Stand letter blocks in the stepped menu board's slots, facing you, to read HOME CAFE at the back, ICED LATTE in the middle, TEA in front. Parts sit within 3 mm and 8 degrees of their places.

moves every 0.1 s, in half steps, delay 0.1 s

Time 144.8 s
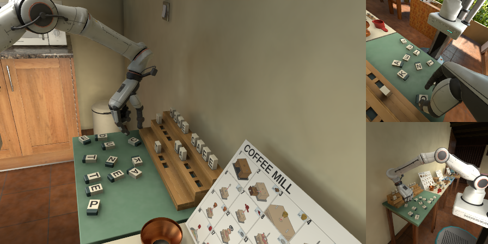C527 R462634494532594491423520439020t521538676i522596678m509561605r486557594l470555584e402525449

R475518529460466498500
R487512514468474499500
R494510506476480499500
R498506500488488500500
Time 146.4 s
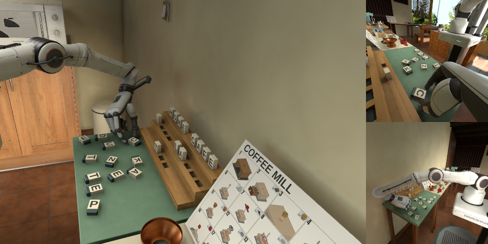C527 R459648498537588471443496418020t521538676i522596678m509561605r486557594l470555584e398559466

hold
Rt500500501i500498500
Rt500504500i500495500
Ri500495500
Rt500505500i500495500
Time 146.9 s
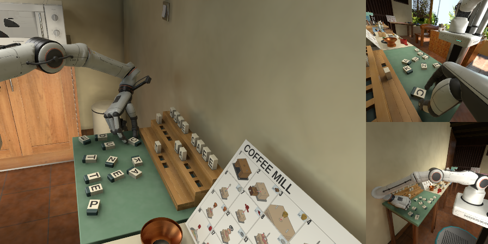C527 R459648499537588471443497418018t522539677i522594678m509561605r486557594l470555584e398559466

Rt499504500i500494500
Rt499504500i500494500
Rt499503499i500496499m499500499r500500499
Rt500507498i501493498m500500496r500500497l501501498
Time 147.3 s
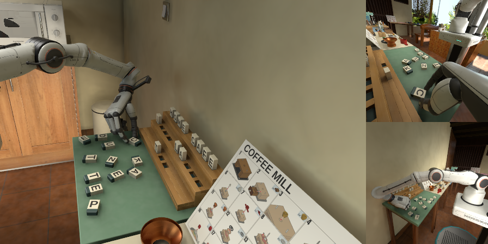C527 R459648499537588471443497418013t522541677i522589679m509561606r486557594l470555584e398559466

Rt500510497i501491497m500499495r500500496l501501496
R500488496504504500500m500500495r500500496
R502474494510508500500t500512497i501489497m500500495r500500496l501501496
R504460494520516499500t501510498i502490498m500500495r500500496l501501497
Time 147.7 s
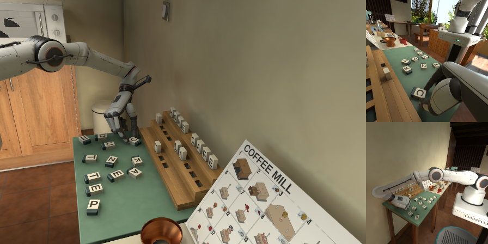C527 R459647499536589472441499419011t522542676i522589678m509562600r486557590l470556581e398558465

R506456492530526497500t501511497i502489497m500500496r500500496l501501497
R510450490542536498500m500500496r499501496l500501497
R510448488550542500500m500500496r499501496l500501497
R513444486554544500500t501511498m500500496r500501496l500501497
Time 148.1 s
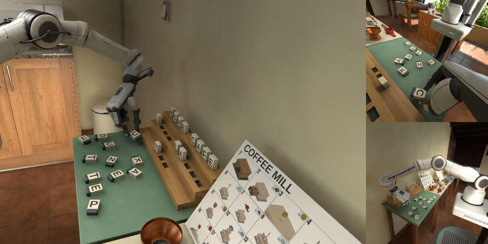C527 R461638498535593488426519436011t522542676i522588678m509562595r486558585l470558576e400538458

R514446489556546500500i501490497m500501496r500501496l500501497
R516446489558548500500
R516448491558546500500
R518452491556544498500m500501498r499502499l500501499
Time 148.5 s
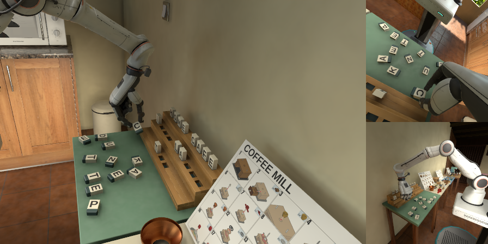C527 R464627498537592514411540478012t522542677i522588678m509563590r486559581l469559573e400513440

R522458493556546498500
R524464493556546500500
R526468495556546498500
R526476497554542498500
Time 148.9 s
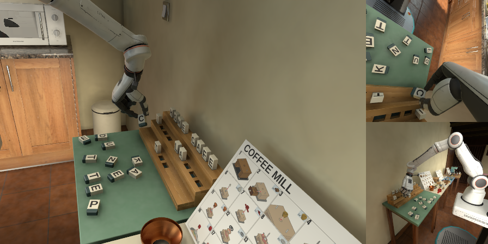C527 R470618498548580535413541527012t522542677i522588678m509564589r485560580l469560572e395499424

R526484499548536498500
R526494501544534498500
R524498503540532498500
R522504505536528497500
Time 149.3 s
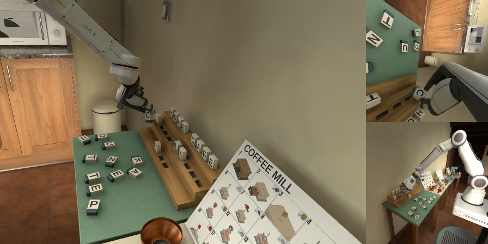C527 R476615499561565544426527562012t522542677i522588678m509564589r485560580l469560572e393494416

R522506507536526495500
R520512509536528495500
R522516509536528495500
R522518511534526495500
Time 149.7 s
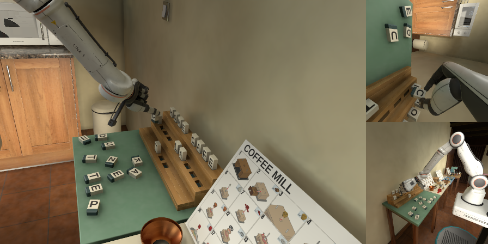C527 R482616500572553544443510582012t522542677i522588678m509564589r485560580l469560572e396496415

R522518509530524495500
R518518509526520495500
R514516507520514495500
R510510506512510496500
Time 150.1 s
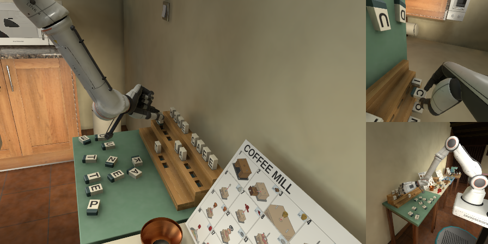C527 R487620502580543541458493590012t522542677i522588678m509564589r485560580l469560572e402502420

R504502504506504496500
R500498500
Rt501508498i501493498r500501499
Rt501505499i500495499m500500502r500500501l501499501
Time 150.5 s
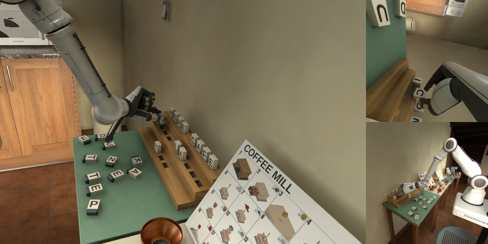C527 R488621503582540540460490591012t522542677i522588678m509564589r485560580l469560572e405505422

Rt501506499m500499504r500500502l501498502
Rm500499504r500499503l501498503
R500506500m500499504r500499503l501499503
R500516502502502500500
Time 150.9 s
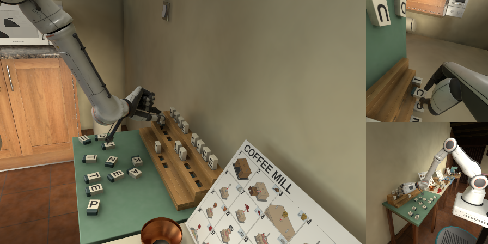C527 R488621503582540540460490591012t522542677i521590679m510562592r486560582l469558575e405505422

R500520502
R498518502
R498516500
R498514500
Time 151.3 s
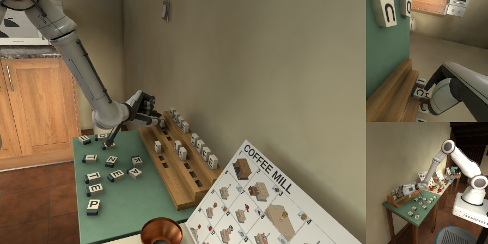C527 R488626503583540540461490591012t522542677i521590679m510562594r486559584l469558576e407508424

hold
R498502498
hold
hold
